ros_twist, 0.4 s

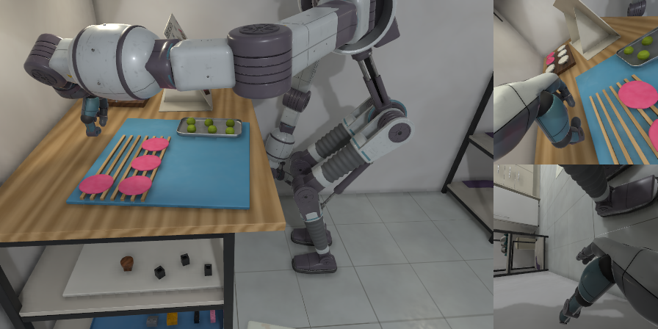R 6 -357 232, -80 -60 1, -47 62 -62, 119, tips 21 -14 152, 30 130 154, 6 130 155. L 765 432 881, 1 -1 -100, -14 99 -1, 15, tips 24 -33 133, 26 -83 135, 9 -55 93. Base. Camera 333 1229 1306, 2 -84 -54, -100 -5 3

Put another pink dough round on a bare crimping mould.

right_twist: {linear: {x: 0.000, y: 0.000, z: 0.000}, angular: {x: 0.00, y: 0.00, z: 0.00}}
right_gripper: {position: 0.119}
right_thumb: {thumb_x: 0.000, thumb_y: 0.000, thumb_z: 0.000}
right_index: {index_x: 0.000, index_y: 0.000, index_z: 0.000}
right_middle: {middle_x: 0.000, middle_y: 0.000, middle_z: 0.000}
left_twist: {linear: {x: -0.080, y: 0.227, z: -0.019}, angular: {x: 0.01, y: 0.00, z: -0.13}}
left_gripper: {position: 0.015}
left_thumb: {thumb_x: 0.000, thumb_y: 0.000, thumb_z: 0.000}
left_index: {index_x: 0.000, index_y: 0.000, index_z: 0.000}
left_middle: {middle_x: 0.000, middle_y: 0.000, middle_z: 0.000}
cmd_vel: {linear: {x: 0.000, y: 0.000}, angular: {z: 0.000}}
